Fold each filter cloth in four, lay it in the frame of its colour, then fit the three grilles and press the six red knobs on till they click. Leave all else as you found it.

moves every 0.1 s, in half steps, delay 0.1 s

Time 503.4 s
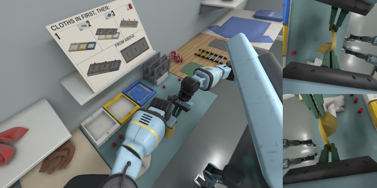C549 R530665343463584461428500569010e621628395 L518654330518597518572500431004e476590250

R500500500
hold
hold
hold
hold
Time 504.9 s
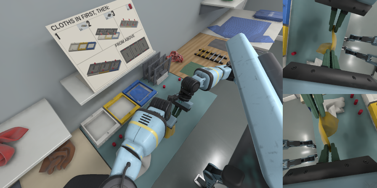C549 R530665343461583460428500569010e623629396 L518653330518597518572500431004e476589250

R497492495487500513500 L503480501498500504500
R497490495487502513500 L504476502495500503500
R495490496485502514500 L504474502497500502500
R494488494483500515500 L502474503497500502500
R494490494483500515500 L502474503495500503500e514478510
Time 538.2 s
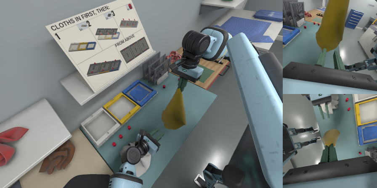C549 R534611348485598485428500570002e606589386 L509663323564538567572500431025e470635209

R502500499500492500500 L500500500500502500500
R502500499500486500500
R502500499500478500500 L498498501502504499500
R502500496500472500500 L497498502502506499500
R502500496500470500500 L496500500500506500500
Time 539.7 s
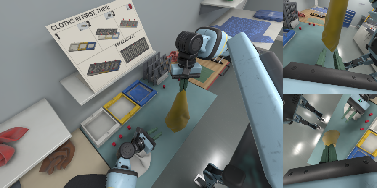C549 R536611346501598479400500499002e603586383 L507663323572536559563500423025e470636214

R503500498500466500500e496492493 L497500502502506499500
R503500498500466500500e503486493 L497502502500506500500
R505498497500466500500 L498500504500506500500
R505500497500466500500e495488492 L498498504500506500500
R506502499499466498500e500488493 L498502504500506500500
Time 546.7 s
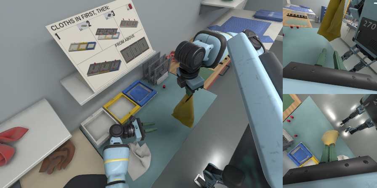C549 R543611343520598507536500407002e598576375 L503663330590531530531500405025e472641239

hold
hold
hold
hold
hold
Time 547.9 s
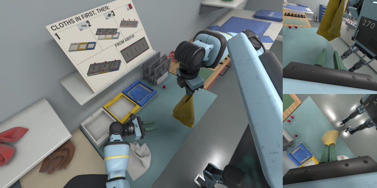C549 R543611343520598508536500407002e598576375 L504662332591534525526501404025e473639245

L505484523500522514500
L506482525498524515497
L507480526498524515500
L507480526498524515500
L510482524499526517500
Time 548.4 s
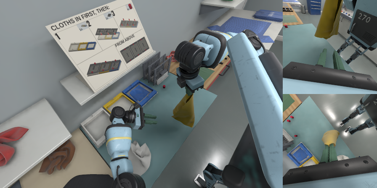C549 R543611343520598508536500407002e598575375 L505657338589546505504501400022e478631263

L515484521501524516500
L521488518502522515500
L526490515502522515500
L532490513502524515500e530470540
L533492512504524514500e528470537
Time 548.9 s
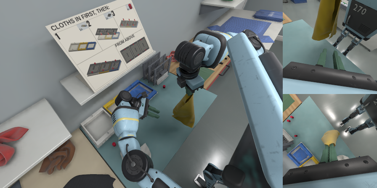C549 R543611343520598508536500407002e598576375 L510654343581558488484501401022e485624275

L533494512504522514500
L533494512504520514500
L531492511503520512500
L528492511503518512500
L521496508504514510500
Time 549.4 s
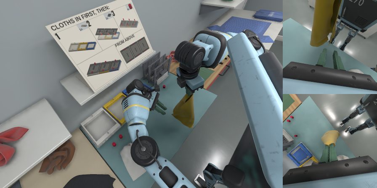C549 R543611343520598508536500407002e598576375 L519651346569568474464501407022e493618284

L515496505501510506500
L507498503499506503500
L504500502
hold
hold
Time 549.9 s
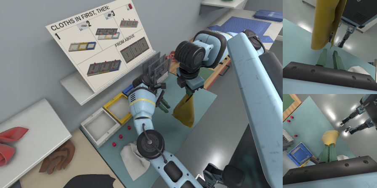C549 R543611343520598507536500407002e598576375 L523651348563572469456500410022e497616288

hold
hold
hold
hold
L500500500501500502500
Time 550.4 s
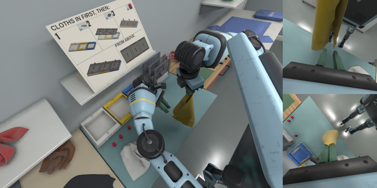C549 R543611343520598507536500407002e598576375 L523651348563572469456500410022e497616288

hold
hold
hold
L499502498
L500504496
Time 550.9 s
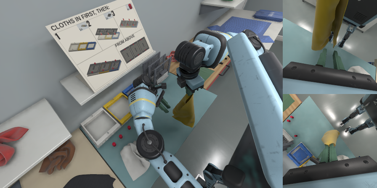C549 R543611343520598507536500407002e598576375 L523651348562572469456500410022e497616288

L500508493
L501512490
L503516489
L505516490
L508516490
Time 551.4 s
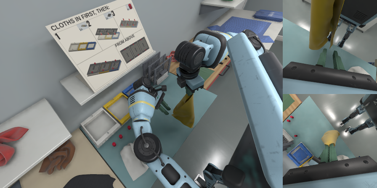C549 R543611343520598507536500407002e598576375 L523653346562572470456500410022e494618285

L511516491
L514516492
L513514494
L511514495
L508512495e495500496
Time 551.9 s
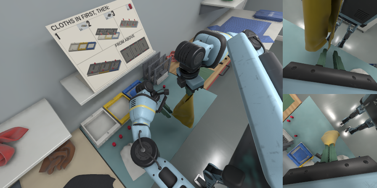C549 R543611343520598507536500407002e598576375 L526658343562572470456500410022e491622283

L507508496
hold
hold
hold
hold
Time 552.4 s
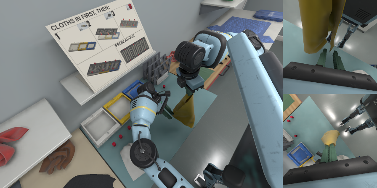C549 R543611343520598507536500407002e598575375 L528659343562572470456500410022e491621282

hold
hold
hold
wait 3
L502502499
hold
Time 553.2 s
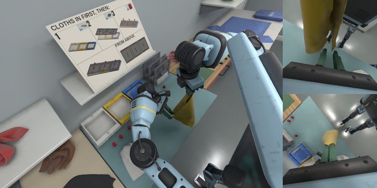C549 R543611343520598507536500407002e598575375 L528659343562572470456500410022e491621282

L503502498
L505502497
L508502497
L508502497
hold
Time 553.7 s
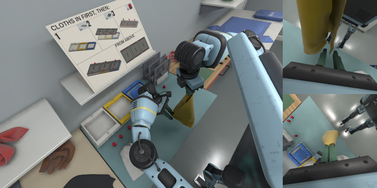C549 R543611343520598507536500407002e598575375 L529660342562572470456500410022e490622282

L502502499
L502500499
hold
hold
hold
L500500500500500500489
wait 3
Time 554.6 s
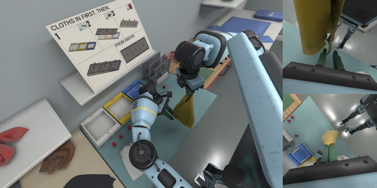C549 R543611343520598507536500407002e598575375 L530660342562572470456500410022e490622281

hold
hold
hold
hold
L500500500500500500489
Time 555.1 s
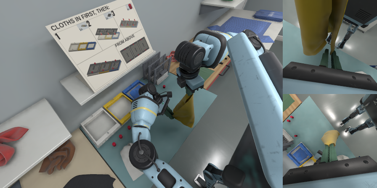C549 R543611343520598507536500407002e598575375 L530660342562572470456500410011e490622281

hold
hold
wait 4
R500500500500502500500
R501502502500508500500 L498498497501496502500
R502502503501514502500 L494496494500492504500
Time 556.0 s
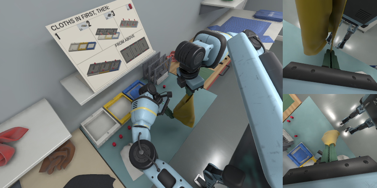C549 R543611343520598507535500406002e598575375 L530660342562572470456500410002e490622281

R504502502501520502500 L492494491501488506500
R504504502499526503500 L492494491501486506500
R505506504499532503500 L491492489503484508500
R505506504501534502500e518494506 L490492487501482509500
R505504504501534502500 L487490487501480509500
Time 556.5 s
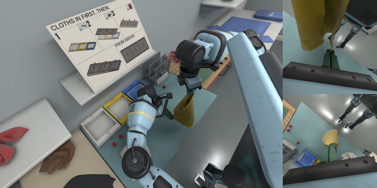C549 R544612344519598503512500401002e600576376 L527658339561577479468499405002e485621275

R505504504500534504500 L487490487501480509500
R506504506500534504500 L488490489504482510500
R504504507499534503500 L490492487503482508500e480480468
R503506505501534502500 L488492489501482509500e483480468
R505506504501534502500 L487492487502482511500
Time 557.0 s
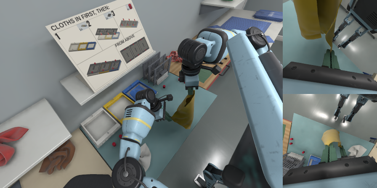C549 R545613345516599497479501402002e604575378 L524656336557582491486499401002e478617266

R505506504501534502500e519492504 L489492486502482511500
R503504505500534504500 L489490486501482509500
R505504504502534503500 L490488487501482509500
R507506503501534502500 L493488488499484510500
R507508503501534502500 L493486488499484510500
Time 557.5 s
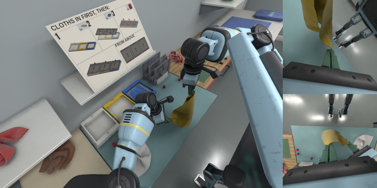C549 R547615346512599493446501416002e610574380 L521652332549587501504499400002e474612257

R507508503502534503500e520492502 L494486487499484510500
R507506503504534502500e518488498 L496486486496484509500
R506506501503534501500 L496484486496484509500
R506506501503534501500 L494484487497484511500
R507510503503534501500 L494486487497486511500
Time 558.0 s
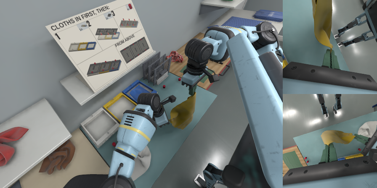C549 R548617347508599493422501437002e615572381 L519648328540592506519499402002e473607252

R507508503504534502500e519490500 L496486486496486509500
R507506503504534502500e521488499 L496486486496484509500
R507506503502534503500 L495484484499484510500
R507508503501534502500e510504505 L493484485499484510500
R507508503503534501500e509512511 L494484487496486509500
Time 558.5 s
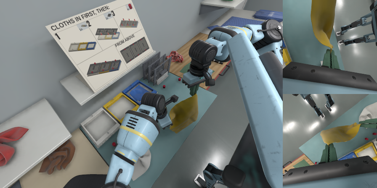C549 R550619348503600493407500463002e619570381 L518644325531595509532499405002e472602249

R507508503503534501500 L496486486496486509500
R507508500503534501500 L498486485496484509500e503474489
R509510499503534501500 L499486484496484509500e503472489
R511510495503534501500e509502504 L504484481496486509500
R511510495503534501500e505512508 L506484480495486510500
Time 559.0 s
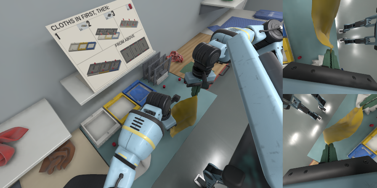C549 R552621348501600495400500494002e622571382 L517640321521597510545499411002e473596246

R511514495502534499500 L508488479494486509500
R512512493502534499500 L508488479494486509500
R511512491502534499500e504502502 L508486479495486508500
R512510493502534499500e503510508 L510486478494488506500
R513512494502534499500e503506505 L510486478493488507500
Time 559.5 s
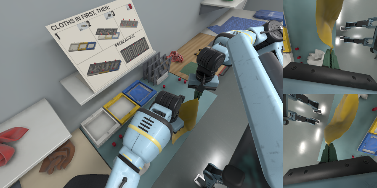C549 R555625346500600497404500527002e623572384 L520636315512599507557499418002e474590244

R512514493502534499500 L511488479494486509500
R512512493502534499500 L510486478494486509500
R512510493502534499500e504504502 L510486478495486508500
R512512493502532499500e499512506 L508486479495486508500
R510512494502530499500e500508504 L507488481494488506500
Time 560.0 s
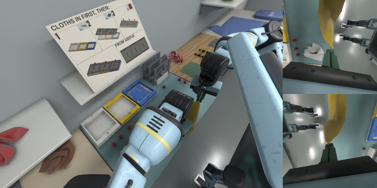C549 R559628344500600499419500558002e625574385 L523632308504600503568499427002e477583243

R508508495502524499500 L508490486494492506500
R507506496502518499500 L505494490496494505500
L503496493
R500500500500504500500 L501498497500498500500
R500500500
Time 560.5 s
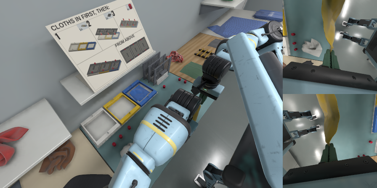C549 R560630343500600500428500569002e625574385 L524631306500600500571500430002e478580243

L500500500
hold
hold
hold
hold
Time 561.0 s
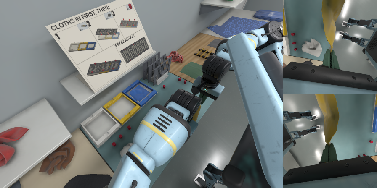C549 R560630343500600500428500569002e625574385 L524631306500600500572500430002e478580243

hold
hold
hold
hold
R502502499 L501502497
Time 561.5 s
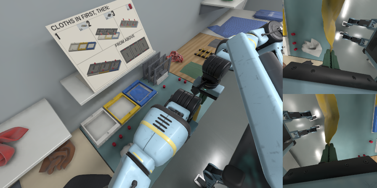C549 R560630343500600500428500569002e625574385 L524631306500600500572500430002e478580243

R507504496 L506504494
R512506493499500498500 L508506490499498498500
R517510489498500497500 L513510483496500498500
R523516483495500496500 L516514476495500496500
R526518481495500496500 L519518474495498496500e497500492
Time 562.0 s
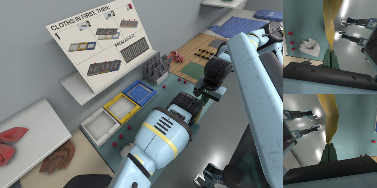C549 R563632341502600499428502569002e626574385 L526633303502600498572498430002e478581243

R528518480495500496500 L521518473495498496500
R526516481497502495500 L521516473497500495500
R525516484497502495500 L518516477497500495500
R519512486495500496500 L514512482
R514508492e506498499 L510508486497500499500
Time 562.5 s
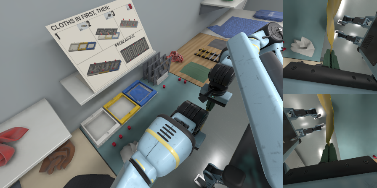C549 R571637336506600495428508569002e628576387 L532638295506600495572492431002e476582241

R507504496 L506504494
R503502498 L502502496499500498500
hold
hold
hold
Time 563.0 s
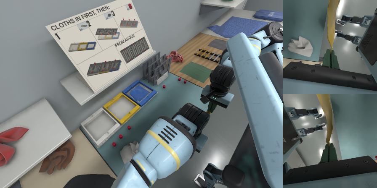C549 R572637335506600494428508569002e629576386 L533638294507600494572491431002e476583241

hold
hold
hold
hold
hold
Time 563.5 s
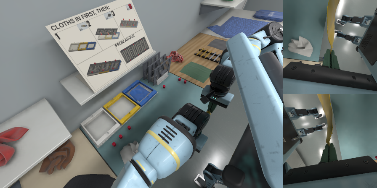C549 R572637335506600494428508569002e629576386 L533638294507600494572491431002e476583241

hold
R500502500 L500502500
R500504500 L500504500
R502512499499500498500 L500512500
R502522499 L500522500
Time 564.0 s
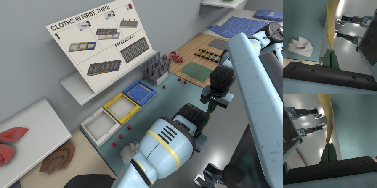C549 R572638335506600494428509569002e628576387 L533639294507600494572491431002e476583241

R501536502499500498500 L497536499499500498500
R501546502498500497500 L497548499496500498500e493520507
R501554502498500497500 L497554499496500498500
R501556502496500498500 L499554498498500497500
R499556503 L497556499
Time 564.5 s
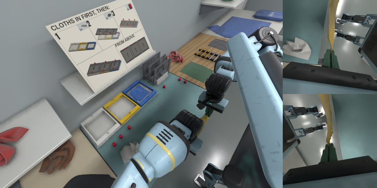C549 R572650335509599492428512569002e625581389 L532651294508599492571488431002e475588243

R496554505499502498500e485522507 L493554504499500498500
R490554511e483524506 L487554510
R483552518499500498500e484528508 L482552516499500498500
R479550523e483528506 L477548524
R475548525e485526507 L474546526
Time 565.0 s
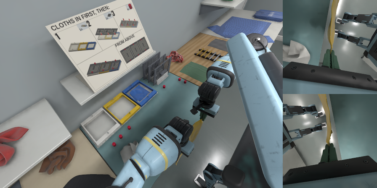C549 R569665338511599491429514569002e621589391 L529666297510599490571486431002e472597245

R472548527e484524505 L472546527
R473548529 L472548527
R471546530 L471546530
R469544529 L471544530e500520512
R470540531500500500500 L469540529499498498500e501520513
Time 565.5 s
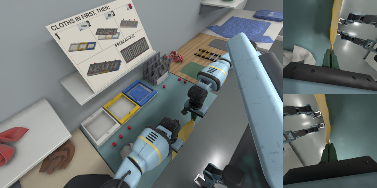C549 R562678346511599490429514569002e616596392 L521679304510599490571486431002e471605248

R468536532 L466534533e502522515
R465530534 L466530533499500498500e504518514
R463524535499500498500 L463524535
R464526537 L463524535499500498500
R464526537 L464524537
